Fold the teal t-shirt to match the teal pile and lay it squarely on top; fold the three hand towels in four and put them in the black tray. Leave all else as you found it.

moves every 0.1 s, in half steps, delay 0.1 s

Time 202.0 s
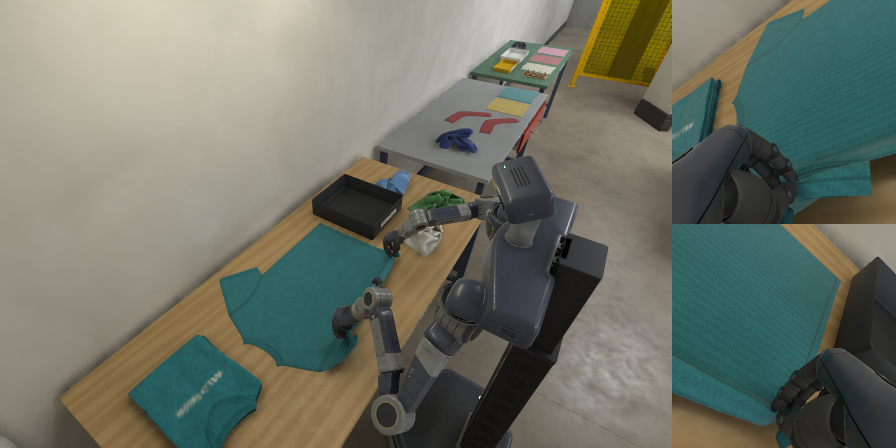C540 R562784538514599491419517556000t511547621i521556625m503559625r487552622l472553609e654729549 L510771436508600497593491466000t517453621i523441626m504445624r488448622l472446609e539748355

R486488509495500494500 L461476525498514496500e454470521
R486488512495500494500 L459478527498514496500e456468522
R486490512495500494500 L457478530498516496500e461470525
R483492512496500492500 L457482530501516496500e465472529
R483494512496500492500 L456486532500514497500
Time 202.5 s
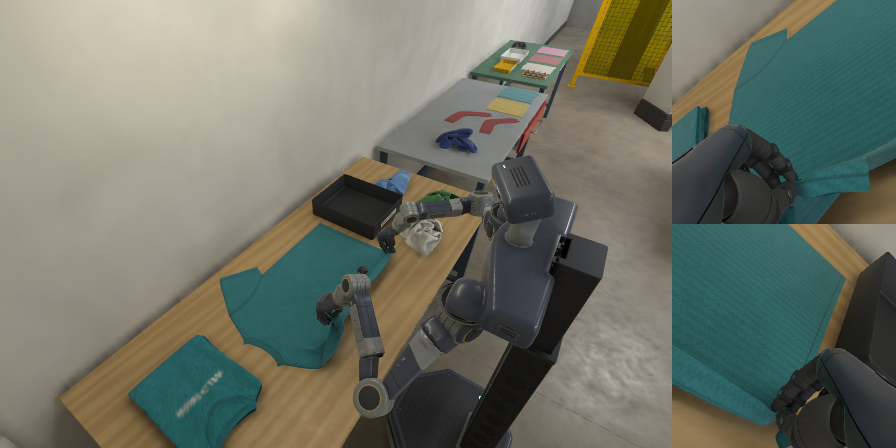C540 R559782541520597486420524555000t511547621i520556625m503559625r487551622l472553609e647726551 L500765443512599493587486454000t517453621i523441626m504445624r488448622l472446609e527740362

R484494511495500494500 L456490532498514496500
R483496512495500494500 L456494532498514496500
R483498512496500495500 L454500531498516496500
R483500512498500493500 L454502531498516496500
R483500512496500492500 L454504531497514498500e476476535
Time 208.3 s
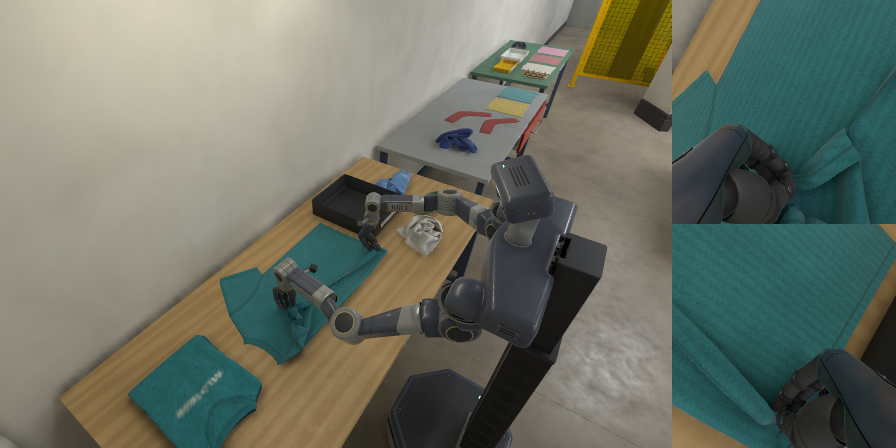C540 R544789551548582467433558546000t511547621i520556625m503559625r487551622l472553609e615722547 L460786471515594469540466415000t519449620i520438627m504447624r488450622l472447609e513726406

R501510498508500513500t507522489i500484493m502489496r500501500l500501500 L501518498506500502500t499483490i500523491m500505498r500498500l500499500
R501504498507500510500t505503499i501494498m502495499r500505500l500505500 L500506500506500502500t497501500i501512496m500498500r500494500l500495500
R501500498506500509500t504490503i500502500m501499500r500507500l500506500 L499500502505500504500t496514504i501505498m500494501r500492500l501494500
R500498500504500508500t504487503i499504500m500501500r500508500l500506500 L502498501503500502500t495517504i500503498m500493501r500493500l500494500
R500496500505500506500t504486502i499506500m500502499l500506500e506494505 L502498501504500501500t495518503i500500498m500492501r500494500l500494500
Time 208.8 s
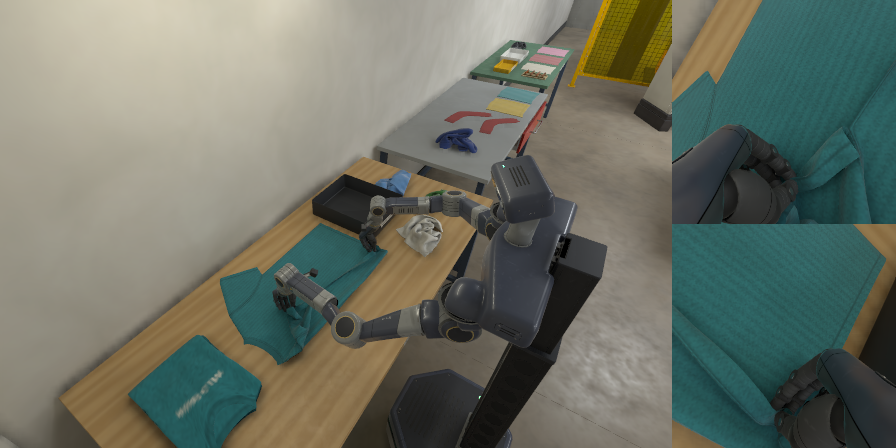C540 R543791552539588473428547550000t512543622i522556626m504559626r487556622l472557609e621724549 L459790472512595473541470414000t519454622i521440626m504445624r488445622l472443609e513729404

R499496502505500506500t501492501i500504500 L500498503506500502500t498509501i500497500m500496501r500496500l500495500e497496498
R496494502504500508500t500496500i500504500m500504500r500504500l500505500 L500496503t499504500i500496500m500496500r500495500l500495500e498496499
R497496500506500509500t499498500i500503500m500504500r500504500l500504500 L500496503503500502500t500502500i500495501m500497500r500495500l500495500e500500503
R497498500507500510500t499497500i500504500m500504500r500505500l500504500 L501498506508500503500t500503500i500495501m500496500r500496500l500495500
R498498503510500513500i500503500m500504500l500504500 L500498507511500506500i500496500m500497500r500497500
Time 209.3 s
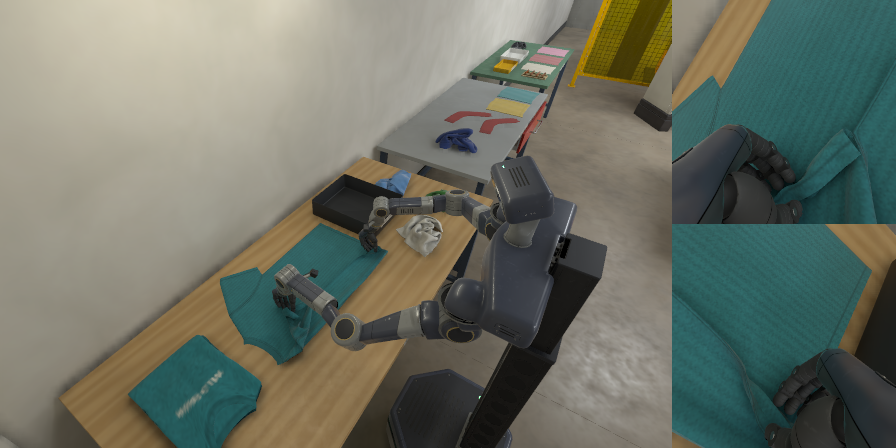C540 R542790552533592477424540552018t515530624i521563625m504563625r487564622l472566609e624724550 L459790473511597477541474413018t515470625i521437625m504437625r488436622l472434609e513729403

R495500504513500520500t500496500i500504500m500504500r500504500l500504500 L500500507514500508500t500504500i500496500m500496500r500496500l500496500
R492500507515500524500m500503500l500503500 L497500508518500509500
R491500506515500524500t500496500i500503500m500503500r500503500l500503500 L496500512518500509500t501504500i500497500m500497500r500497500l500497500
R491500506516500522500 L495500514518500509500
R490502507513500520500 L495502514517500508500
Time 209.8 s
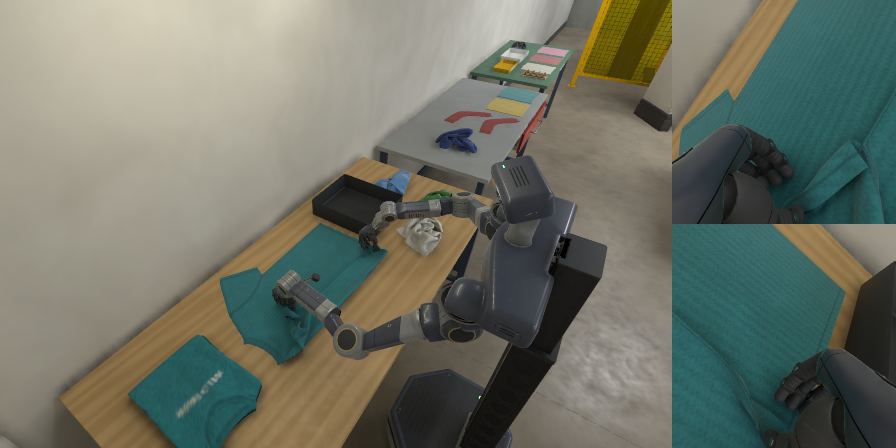C540 R539791554518598488419521555027t515526624i521568625m504568625r487569622l472571609e631727550 L458790476505599489543488410028t514474625i521432626m504432625r488431622l472429609e515734398

R488502506512500517500 L494500515517500508500
R487500508511500516500e507508498 L494500518517500508500
R487500508511500516500 L491500518515500506500
R487500510511500516500 L493500520515500506500
R488500509511500516500 L492500521516500509500
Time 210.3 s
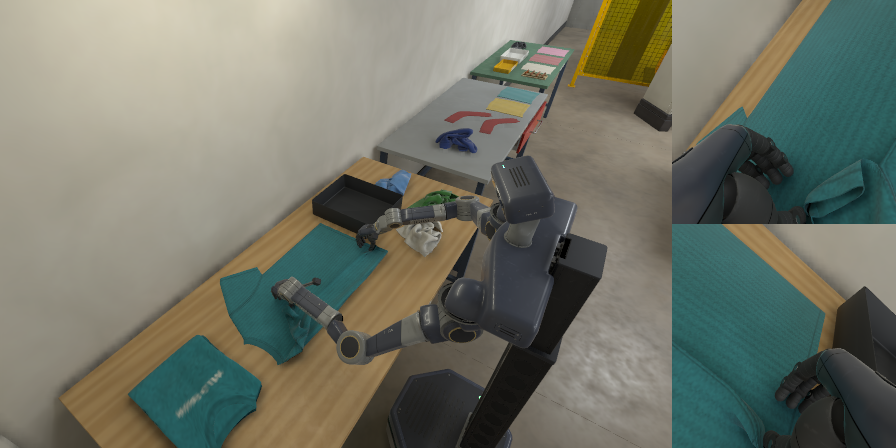C540 R534791557499600501418499557031t515523624i521570625m504570625r487570622l472572609e636731549 L455791482497600506543507410031t515477625i521430625m504430625r488430622l472428609e518738397

R487500508511500516500 L490500523516500509500
R487500508509500514500 L492500521514500508500
R492500507506500509500 L496498512
R499498502 L499498502
hold
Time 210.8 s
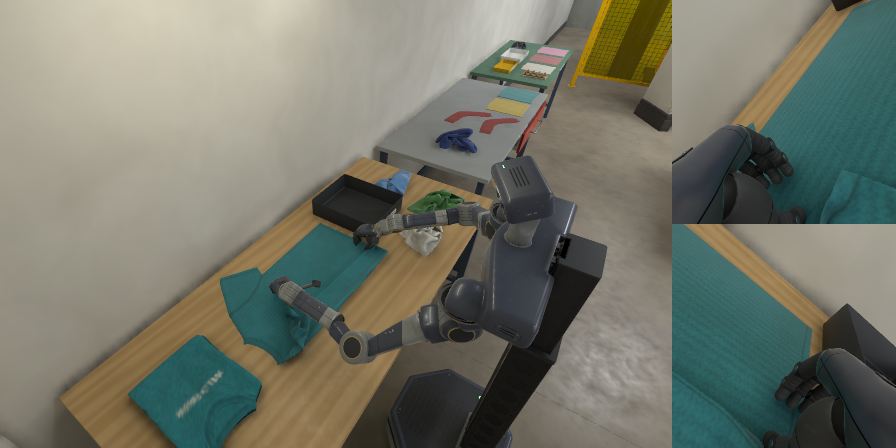C540 R530792560486599509419484556031t515523624i521570625m504570625r487570622l472572609e638736547 L452791488491598518542520411031t515477625i521430625m504430625r488430622l472428609e520741399

hold
hold
L503498500
L504498501
hold
hold
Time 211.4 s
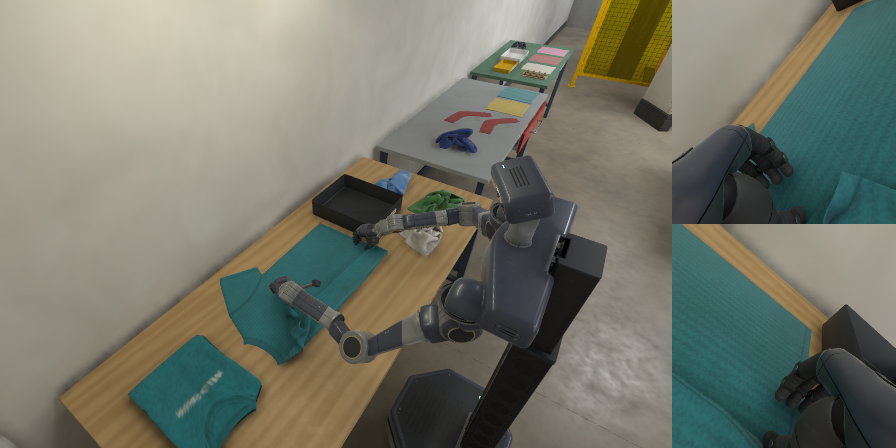C540 R530792560486599509419483556031t515523624i521570625m504570625r487570622l472572609e638736547 L452791488491598518542520411031t515477625i521430625m504430625r488430622l472428609e519741399

L503498500501500498500
hold
hold
R496474502t500497500i500503500m500503500r500503500l500503500 L500472503503500502500t500503500i500497500m500497500r500497500l500497500
R494448505i500504500m500504500r500504500l500504500e491468516 L499448504506498505500m500496500r500496500l500496500e491486488
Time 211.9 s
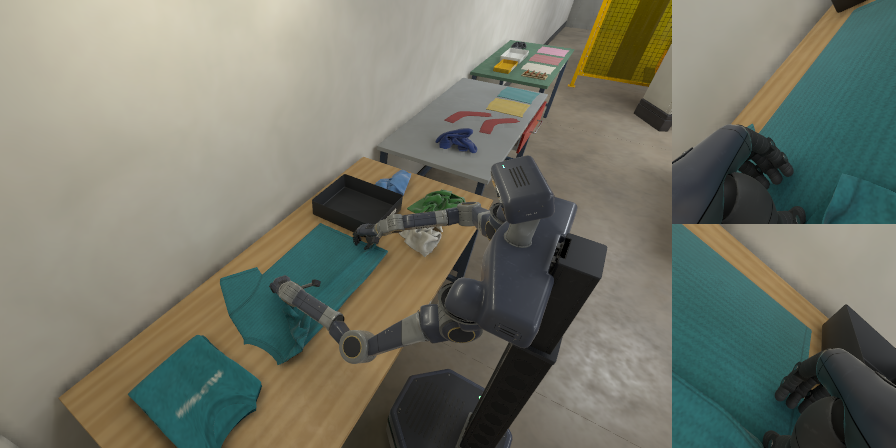C540 R530791560486599509419484556031t515523624i521570625m504570625r487570622l472572609e638736547 L452790488492598519542520412031t515477625i521430625m504430625r488430622l472428609e519741399

R496434502498496499500t500497500i500504500r500504500l500504500e490456520 L500434500502490501500t500503500i500496500m500496500r500496500l500496500
R498428496498492496500t500497500i500503500m500503500r500503500l500503500e494452521 L505428494495484496500t500503500i500497500m500497500r500497500l500497500
R496422492498490496500t500497500i500503500m500503500r500503500l500503500e491452518 L508422489494482495500t500503500i500497500m500497500r500497500l500497500
R494418491498490496500t500496500i500503500m500503500r500503500l500503500e490448517 L513420482494482495500t500503500i500497500m500497500r500497500l500497500
R492418487498490496500m500503500e486448515 L517420470492480494500t500503500r500497500l500497500
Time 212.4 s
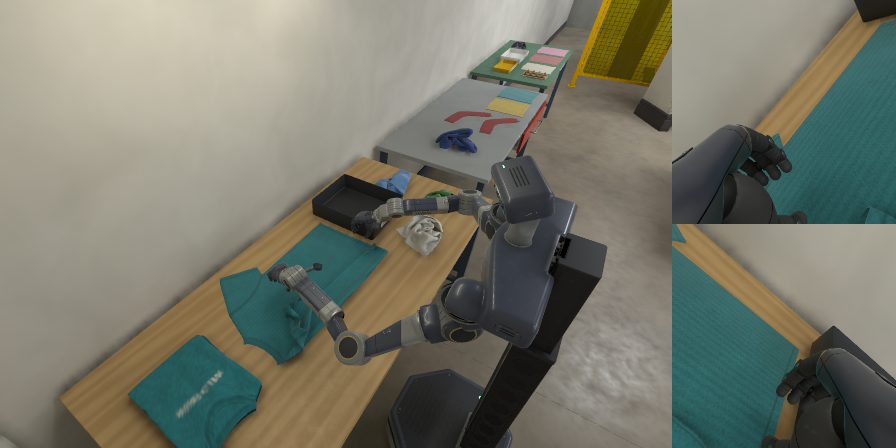C540 R529774560488599508416486552041t515519624i521575625m504575625r487576622l472578609e636725551 L453773488490598517551520416041t515481625i521425625m504425625r488424622l472422609e516735394

R490420483498490496500t501497500i500503500m500503500r500503500l500503500e482452511 L521422463492480494500t500504500i500497500m500497500r500497500l500497500
R490426480498490496500e480458507 L524426455494482495500
R491432478498492496500t500497500i500503500m500502500r500503500l501503500e481458506 L527432451494482495500t500503500i500497500m500497500r500498500l500498500
R492440481498492496500 L530440447495484494500r500498500
R493450482498492496500 L527452451495488494500m500499500
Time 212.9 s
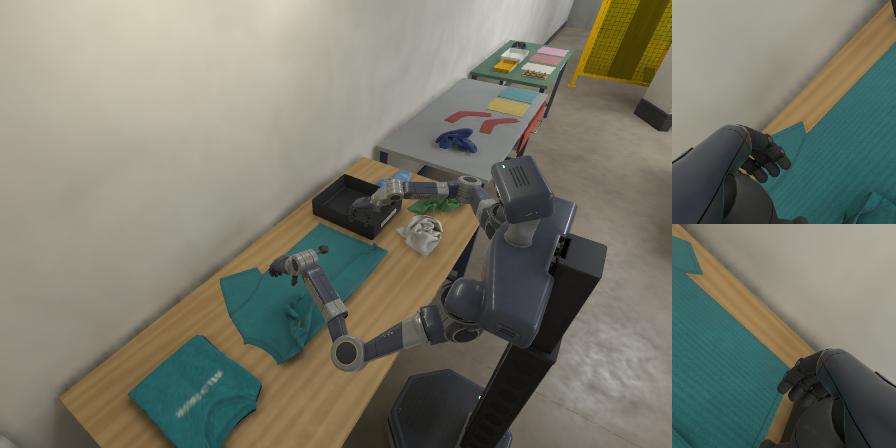C540 R526752555491600505411490544050t515514624i521580625m504580625r487580622l472583609e632711554 L459751476492599508567511427051t515486625i521420625m504420625r488420622l472418609e513728386

R496472489498496499500 L517472470495492496500
R500490497 L507490490498498499500
hold
L502500501
hold
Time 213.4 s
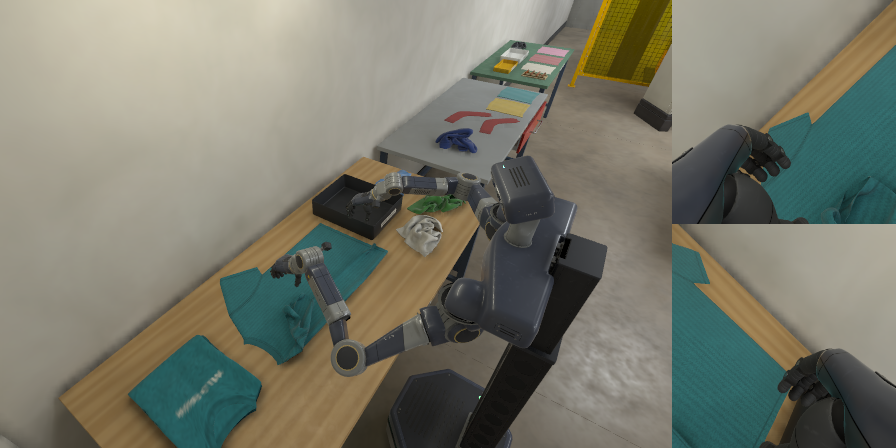C540 R525746554492600503409492541051t515513624i521580625m504580625r487581622l473583609e630708555 L462746470494600506571509430052t515487625i521420625m504420625r488419622l472418609e513725381

hold
hold
L501500498
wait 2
R504500498 L501498498
hold
R510506497500502500500t500504500i500499500m500499500r500497500l500497500 L502502484500498500500
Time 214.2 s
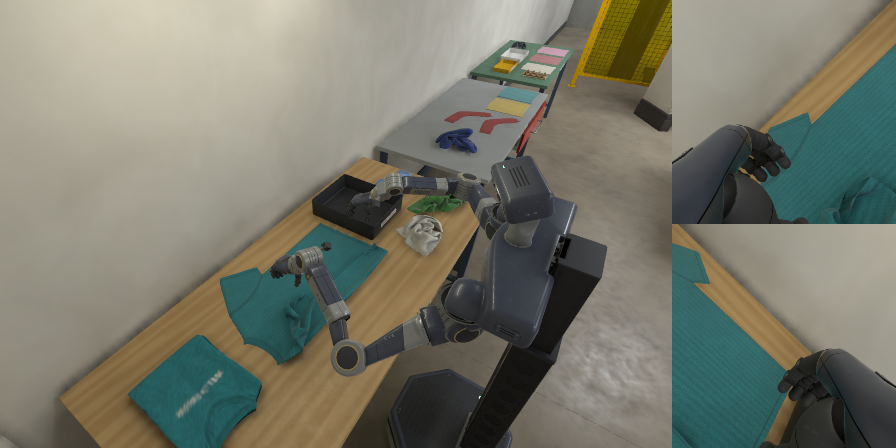C540 R525747554492600503409492541052t515513624i521580625m504580625r487581622l473583609e630708555 L461746470494600506571508430052t515487625i521420625m504420625r488419622l472418609e512726381

R522520494498504499500t501510499i500495500m500498500 L505508461498496499500
R536534489500506497500t500505500m500495500r500495500l500496500 L505512441498494499500
R544540488500508497500t500499500i500498500m500498500r500496500l500496500 L504516428497494498500
R547546488498508496500t500509498i500495499m500497499r500494500l500494500e531520499 L506520419498492496500e526518449
R548550489498508496500t500502500i500496500m500497500l500498500e532520497 L507520415498492496500e531520446
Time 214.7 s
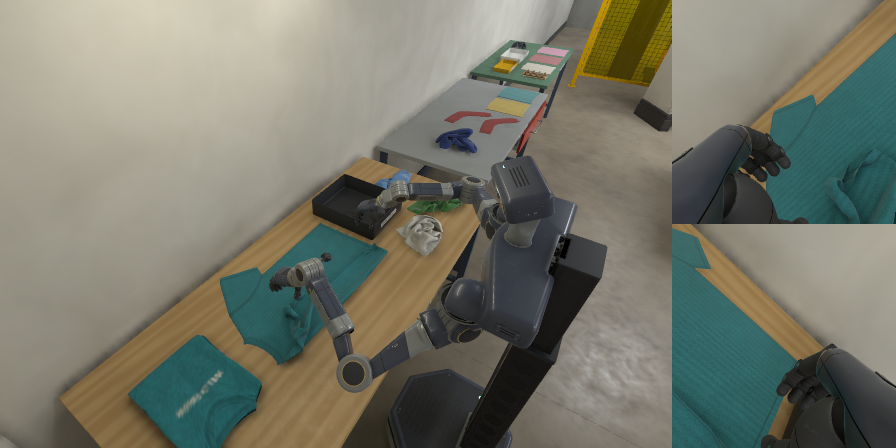C540 R533755552494600503411494546042t515519624i521576625m504576625r487575622l473577609e636712555 L462750456495600504574506433052t515487625i521420625m504420625r488419622l472418609e516729373

R550552487498508496500t500503500i500496500m500490500r500494500l500496500e534526495 L505520414498492496500e533520450
R551552486498510496500t500501501i500496500m500496500r500494500l500496500e535528494 L504522412496490495500e535518451
R550550487498510496500t500508500i500490500m500494500r500494500l500490500 L505520414495490496500e537518455
R548548489498508496500t500503500i500496500m500495500r500494500l500496500 L506518419497492498500e536516459
R544542488498506496500t500506500i500495500m500493500r500494500l500495500 L504518425497494498500
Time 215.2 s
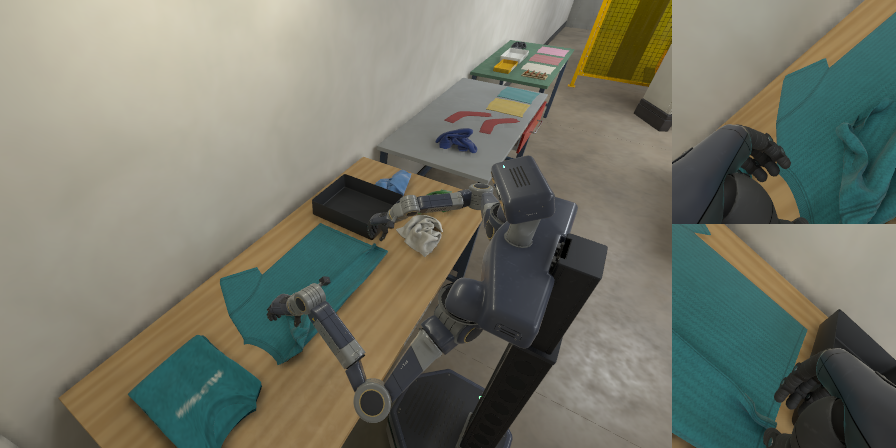C540 R547769548498600501416498554024t515528624i521566625m504568625r487566622l473568610e646719553 L463756432498600502580503440052t515487625i521420625m504420625r488419622l472418609e526735359

R538536489498506496500t500503500i500495500l500495500 L504516435498494496500
R528526493t500503500m500495500 L504510455
R512512497500502500500t500503500 L503504480498498499500
Rt500503499i500498499m500499500
Rt501512497i500493498m500498499
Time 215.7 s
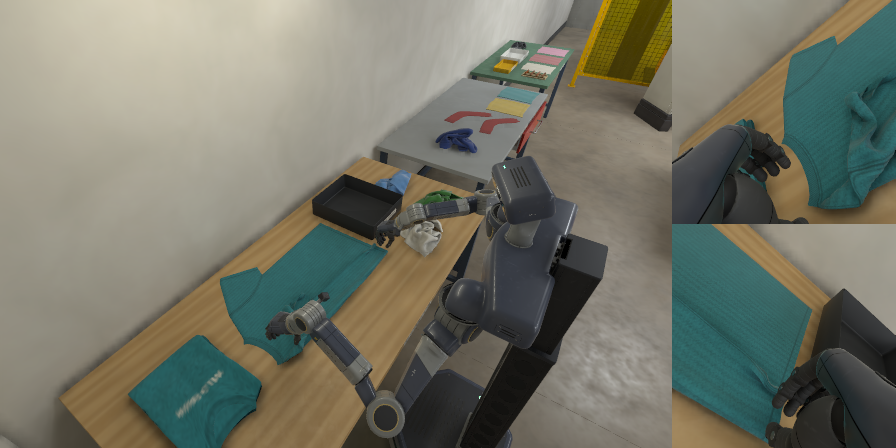C540 R554776546500600500418500557013t515532624i521560625m504560625r487561622l473563610e653724551 L463759420500600500582500443052t515487625i521420625m504420625r488419622l472418609e533738352

Rt500502500i500499500m500499500
Rt500506498i500497499m500497499
R503500500t499495501i500503501m500501500
R500514500501500498500t499496502m500501501
R497528500504500495500
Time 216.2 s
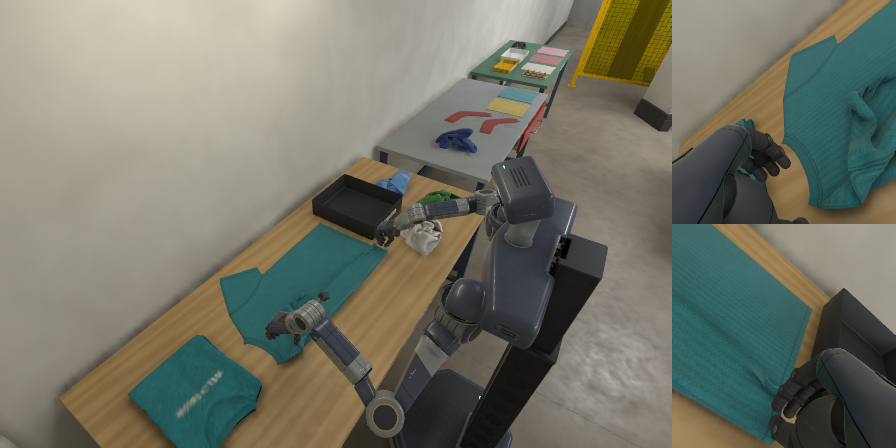C540 R554777546500600500418500557006t515537623i521557625m504558624r487561622l473563610e653724551 L463759420500600500582500443052t515487625i521420625m504420625r488419622l472418609e533738352

R494532501505500496500
R492528504507500498500
R491526506505500496500e480504500
R492524504505500496500e479500502
R490520507505500496500
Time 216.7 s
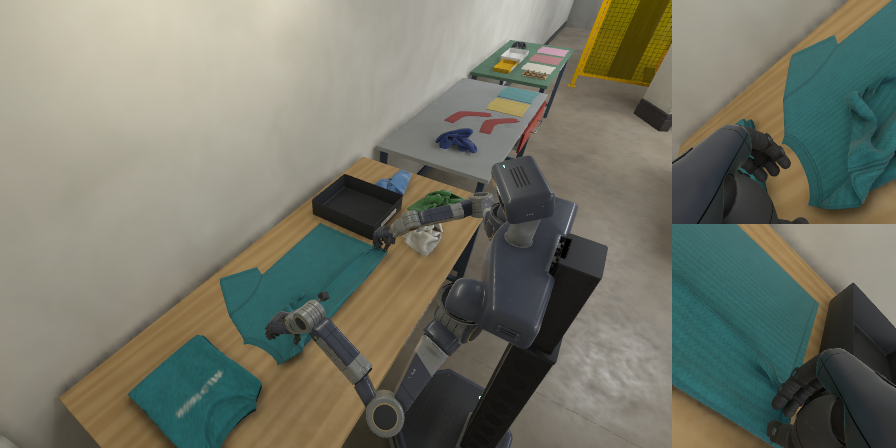C540 R551785547504600505418500557010t515534625i521559625m504559626r487561622l473563610e648727550 L463759420500600500582500443052t515487625i521420625m504420625r488419622l472418609e533738352

R487516508505500496500
R486514509
R484514511
R482510514
R479508514
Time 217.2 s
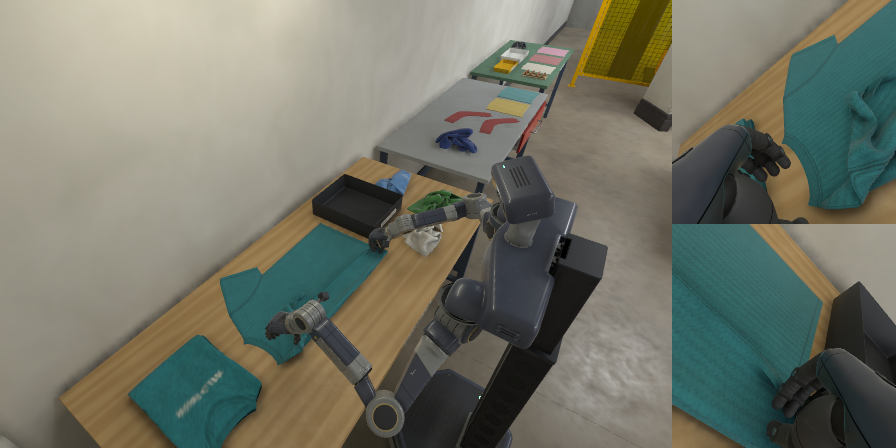C540 R547790550506599508418501557010t515534625i521559625m504559626r487561622l473563610e643728550 L463759420500600500582500443052t515487625i521420625m504420625r488419622l472418609e533738352

R479506514
R479504514
R478502516
R478500516
R478500513e474492501
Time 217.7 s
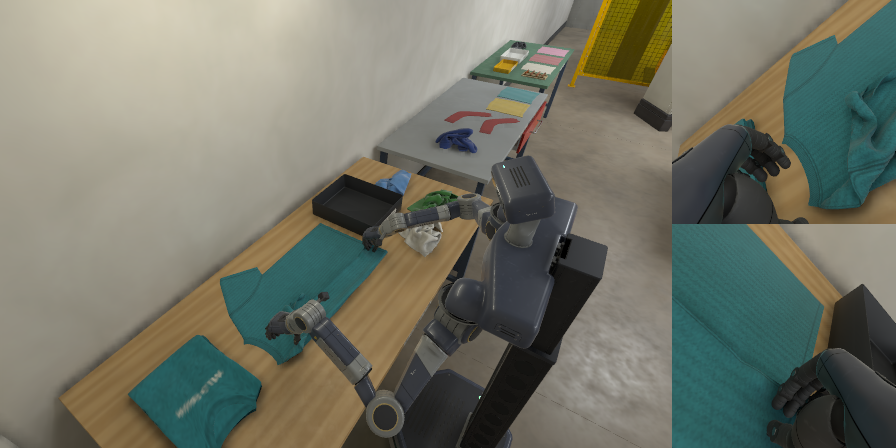C540 R540792555506599508418501557010t515534625i521559625m504559626r487561622l473563610e637729550 L463759420500600500582500443052t515487625i521420625m504420625r488419622l472418609e533738352

R478500513
R479500514
R478500516
R478500516
R480500513
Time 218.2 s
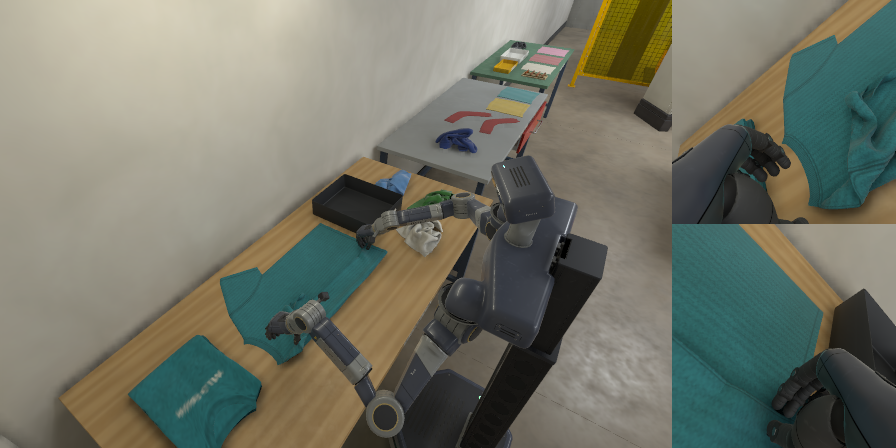C540 R534792559506599508418501557010t515534625i521559625m504559626r487561622l473563610e631727550 L463759420500600500582500443052t515487625i521420625m504420625r488419622l472418609e533738352

R490498507
hold
hold
R503500500
hold
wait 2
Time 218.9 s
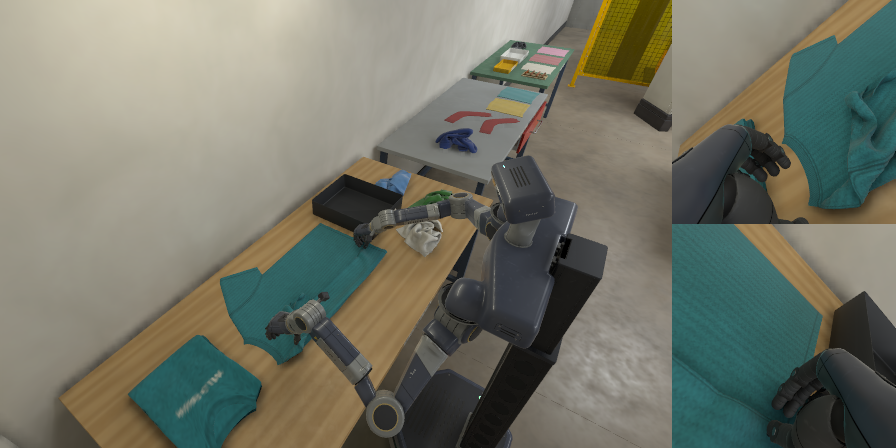C540 R531792561506599508418500557010t515534625i521559625m504559626r487561622l473563610e628727549 L463759420500600500582500443052t515487625i521420625m504420625r488419622l472418609e533738352

R502500501
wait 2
R497480498t500498500i500502501m500502500r500501500l500501500 L515498506500510500500
R492460497498500503500t500497500i500504501m500504500r500503500l500503500e492480507 L528498516500520500500
R491450496495500504500t500496500i500504500l500503500e496474509 L536498519500526500500
R494448495495500504500t500498500e497476508 L540498520500528500500
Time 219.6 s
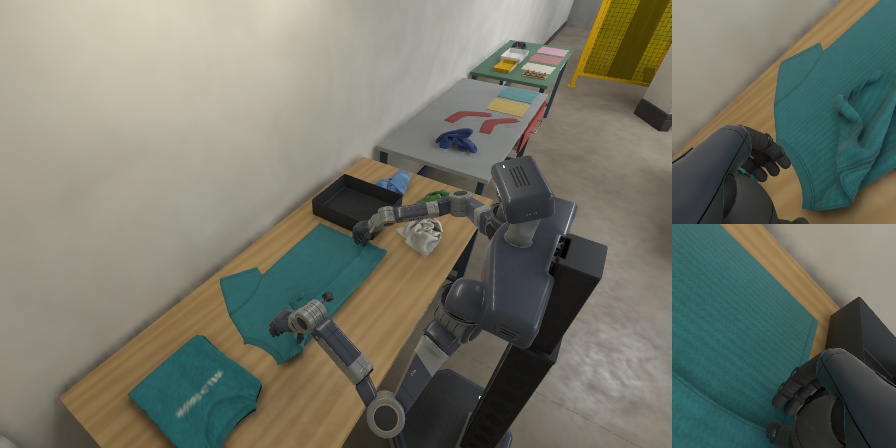C540 R530787560505600507418500557015t515532625i521562626m504562626r487563622l472565610e628725550 L467759423500600500576500435052t515487625i521420625m504420625r488419622l472418609e534738352

R496448492496500502500t500497500i500503500m500503500r500503500l500503500 L542498521500532500500
R498446489496500502500 L544500521500534500500t500498500i500501500r500501500
R502446484t500496500i500504500m500504500r500504500l500504500 L544500521500536500500t500499500m500501500
R509448482499500502500i500502500m500502500l500502500 L544498521500536500500t500499500l500501500e500498497
R516450479498500503500t501496500i500504500m500504500r500504500l500504500 L543498520500536500500m500501500r500501500
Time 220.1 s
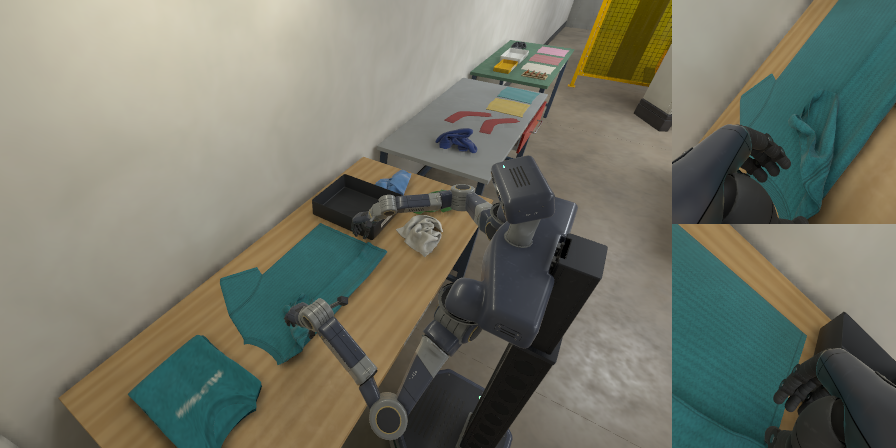C540 R529772557503600503418500557024t514527625i521566626m504567626r487567622l472569610e628719552 L478759428500600500552500414050t515486625i521420625m504420625r488420622l472418609e535740351

R522450474496500502500i500502500m500502500r500502500l500502500e514478508 L542498517501536498500t500499500
R526452469t500496500i500505500m500504500r500504500l500505500e514476508 L542498517501536498500i500501500m500501500
R529456469497500500500t500498500i500502500m500502500r500502500l500502500e514482505 L538500516500534500500r500501500l500501500
R533462467t500496500i500504500m500504500r500504499l500504500e521484506 L535500514500532500500t500495500i500503500m500501500
R534468468499500502500i500502500r500502499l500502500 L532498511500530500500t500499500i500501500r500501500
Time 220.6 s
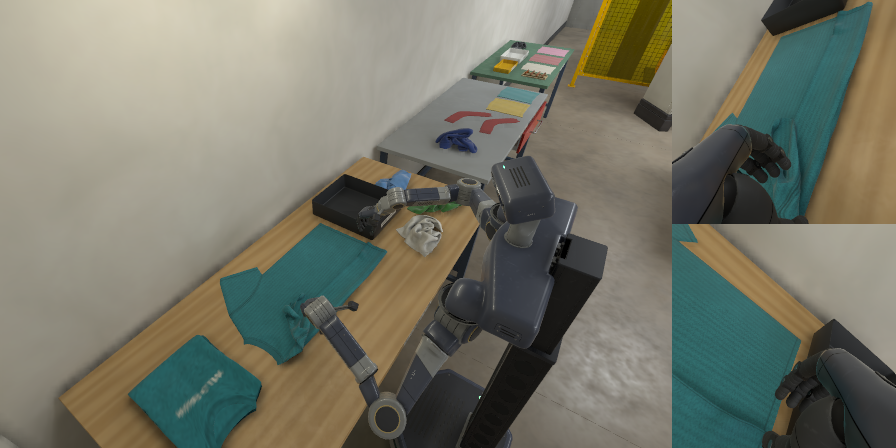C540 R535759549501600501418500557033t515523625i521571626m504571626r487572622l472574610e632714554 L489759433499600500520500402048t515485625i521421625m504421625r488421622l472419609e535739351

R533472470t500496500i500503500m500504500r500503500l500503500 L528498509500526500500m500501500
R531478473497500500500 L524500505501522498500
R518488483r500502500 L513500502501514498500
R506496495 L504498501
hold
